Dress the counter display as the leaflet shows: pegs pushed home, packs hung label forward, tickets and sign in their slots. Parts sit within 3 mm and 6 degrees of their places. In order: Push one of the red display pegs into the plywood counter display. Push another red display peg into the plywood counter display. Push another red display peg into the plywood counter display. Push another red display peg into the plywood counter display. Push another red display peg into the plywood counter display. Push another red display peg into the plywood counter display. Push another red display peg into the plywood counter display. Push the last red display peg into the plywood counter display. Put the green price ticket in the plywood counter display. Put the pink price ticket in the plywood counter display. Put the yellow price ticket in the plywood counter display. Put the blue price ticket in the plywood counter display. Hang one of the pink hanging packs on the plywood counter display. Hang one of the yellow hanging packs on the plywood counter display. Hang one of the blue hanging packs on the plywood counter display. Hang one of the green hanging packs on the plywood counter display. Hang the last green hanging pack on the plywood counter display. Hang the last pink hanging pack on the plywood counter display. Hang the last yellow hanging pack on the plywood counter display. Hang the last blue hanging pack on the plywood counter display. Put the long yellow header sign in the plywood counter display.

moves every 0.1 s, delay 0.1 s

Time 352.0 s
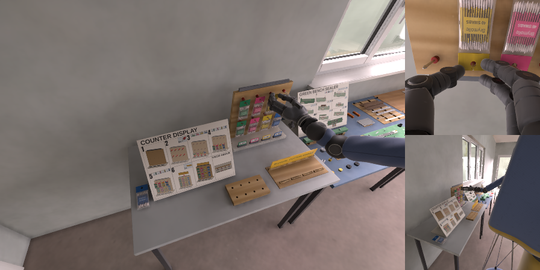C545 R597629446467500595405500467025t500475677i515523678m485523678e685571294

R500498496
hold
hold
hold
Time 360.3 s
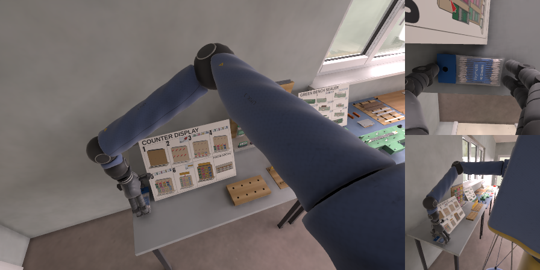C545 R434699347511599504530500404112t500430677i515565678m485564678e513558370

R506499481t500500499i500503500m500504500e498502501
R505500479
R505499480
R506500481
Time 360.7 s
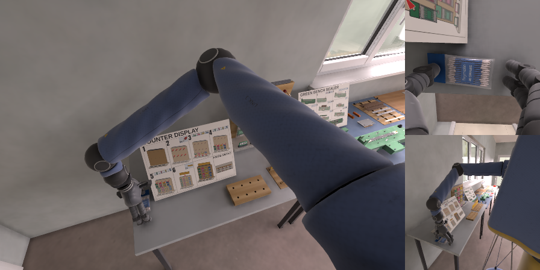C545 R437700338511599504530500404114t500430676i515567678m485567678e512560370

R506499483
R503499489
R501498495
R499490498
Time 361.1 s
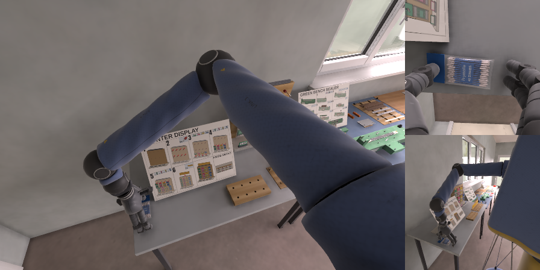C545 R438700333511599504529500404115t500430676i515568678m485568678e512561370

R498482499
R498486499
hold
hold
